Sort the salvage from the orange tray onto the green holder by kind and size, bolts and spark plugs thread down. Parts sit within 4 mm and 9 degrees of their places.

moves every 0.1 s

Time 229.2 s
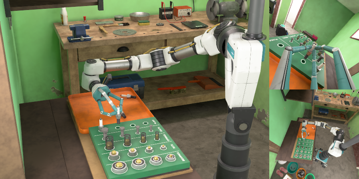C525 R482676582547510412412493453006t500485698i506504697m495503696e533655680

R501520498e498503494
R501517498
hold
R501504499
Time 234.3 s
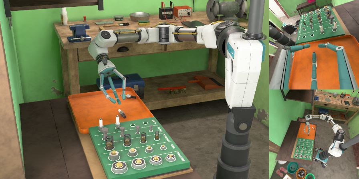C525 R483681618535565433421559516035t500476700i521512699m479512699e542629704

R505499530519514492500
R505500530519515492500
R505500531519516493500
R505500531518517494500
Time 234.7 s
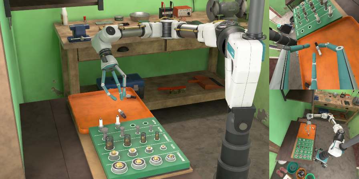C525 R484682629531575442431560541035t500476700i521512699m479512699e546623708

R506500531518517494500
R506501530518517494500
R505502530518517495500
R505502529517518496500
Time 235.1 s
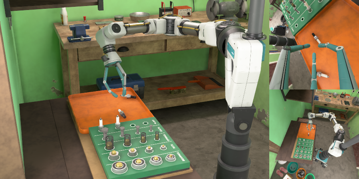C525 R485683640525584452445553564035t500476700i521512699m479512699e551619712

R505503529517519496500
R506503528516519497500
R505503528516519497500
R505504527516519498500
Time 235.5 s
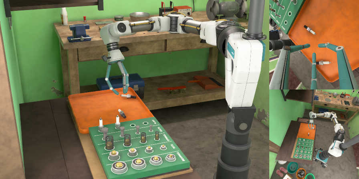C525 R486685650519591463462542583035t500476700i521512699m479512699e555617715

R505504526516520499500e515492509
R505505525515521500500
R505504524515521500500
R505505523515521501500
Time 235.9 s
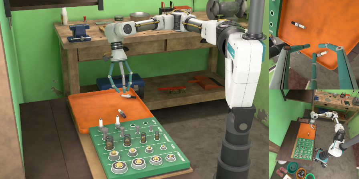C525 R487687659513596475483527595035t500476700i521512699m479512699e560615718

R504505522514521501500
R504506519514521502500
R505506517513521503500
R505507516513521503500
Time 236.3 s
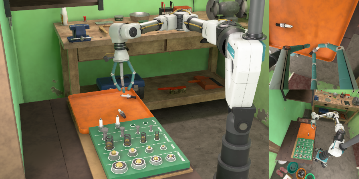C525 R488690667506599487506512599035t500476700i521512699m479512699e564615720

R504507514513521504500
R503506511511519504500
R503504507509516504500
R502502504506510503500
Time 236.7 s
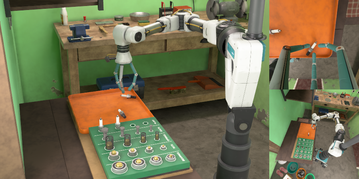C525 R488692671501600498526501597035t500476700i521512699m479512699e566615721

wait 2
R501499499
R501499499500500500500
hold
R501501499
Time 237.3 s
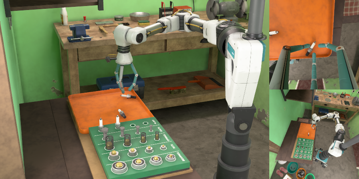C525 R488692672500600500528500596035t500476700i521512699m479512699e566615721

R501506498
R501511498
R501516498
R501517499
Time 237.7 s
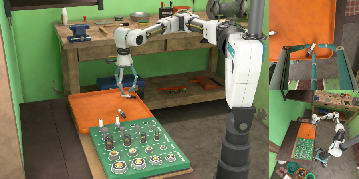C525 R488695672500600500528500596035t500476700i521512699m479512699e566616721

R501514499
R501509499
R502505499
hold
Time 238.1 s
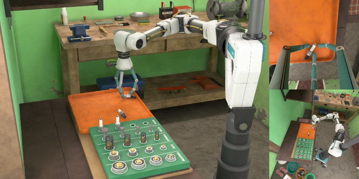C525 R488700672500600500528500596035t500476700i521512699m479512699e566618721

hold
Rt500506500i495497500m505497500
Rt500511500i490494500m510494500
Rt500505499i495497499m505497499
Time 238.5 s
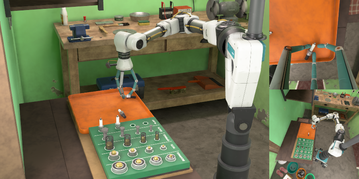C525 R489700672500600500528500596025t500482700i516509700m483510700e566618721

Rt500509497i489494496m511493496
Rt500513494i484490492m516490492
Rt500514495i484490493m516490493
R500496499t500516495i488490495m512491495
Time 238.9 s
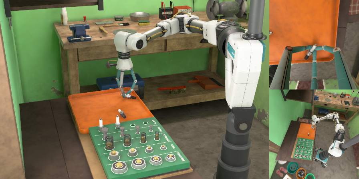C525 R489700672500600500528500596007t500486698i505506696m494505696e566618721

R500492499t500510498i498494500m504494499
R500485499t500510497
R501478499m504493498e503491502
R501477499i498493498
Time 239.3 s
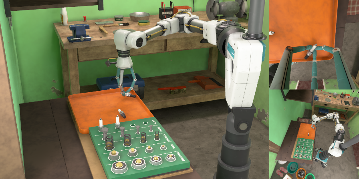C525 R488697672500600500528500596007t500486698i505507697m494506697e566617721

R501483499t500511496i497492497m505491497
Rt500513496i495491497m507490496
Rt500515495i493490496m509489495
R501498499t500516494i493489496m510488494
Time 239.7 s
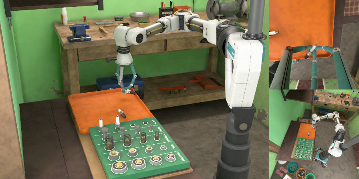C525 R488693672500600500528500596007t500486698i505506696m494505697e566615721

Rm509488495
hold
R502497497498497501500
R502495495495494501500
R503492491491489503500t500515495m508487495
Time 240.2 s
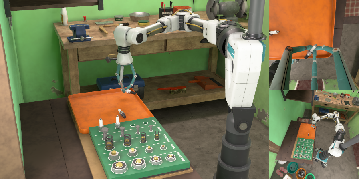C525 R488692671499600498526502597006t500486698i505506696m494505697e567615721

R503489486487485504500i495489497
R504487482485482505500
R505487478484481506500
R505487475485481507500t500513495i499491498m504489496
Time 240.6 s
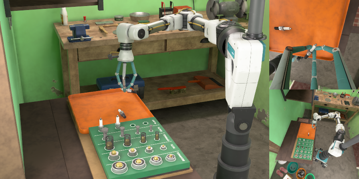C525 R489689666496599483508517598006t500486699i505505697m494504697e572614723

R505487473485482508500t500511496i502494499m501491498
R505487471485482509500i502494500
R505487469485482510500t500515495i502494500
R506488467485482510500
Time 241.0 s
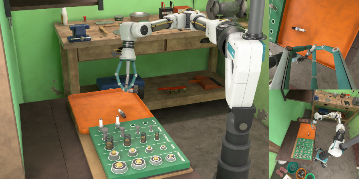C525 R490685656492594466486533594007t500485699i506505697m494504697e576614725

R506488465485482511500
R506489465486483512500
R506489464486483513500
R506489463486484514500
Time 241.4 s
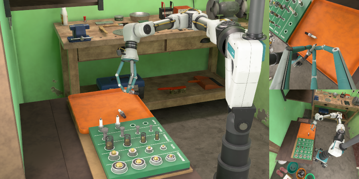C525 R491682644489586450464543583007t500485699i506505697m494504697e579615725

R506490462486484514500i502492499m501492498
R507491461486485515500
R506492461486485515500
R506492461487486516500e502501500
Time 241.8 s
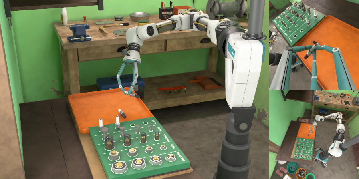C525 R493678631486575436443547568007t500485699i506505697m494504697e581616726

R506493460487486517500
R506494461487487517500
R507495461487488518500
R506495462487489518500
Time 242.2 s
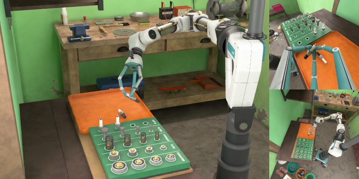C525 R494676618484562423426543551007t500485699i506505697m494504697e580617726

R506496462487489519500
R506497463487490520500
R506499464487491520500
R506500466488492520500
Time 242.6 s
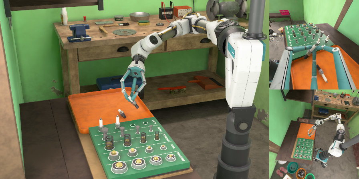C525 R496674606481547414412532536007t500485699i506505697m494504697e579620725

R505501467488492521500
R505503469488493521500
R504504471488494522500
R504506474488495522500i503493500
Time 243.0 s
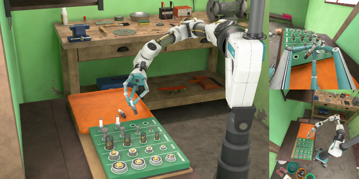C525 R497674595480530407404515525007t500485699i506505697m494504697e576627723

R504507476488495522500
R503508481489497520500
R502507486491498516500e507540490
R502504491494499511500e508529493
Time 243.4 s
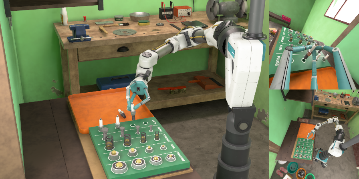C525 R498675589479514403402497521007t500485699i506505697m494504697e575639720

Re506517496
hold
hold
hold
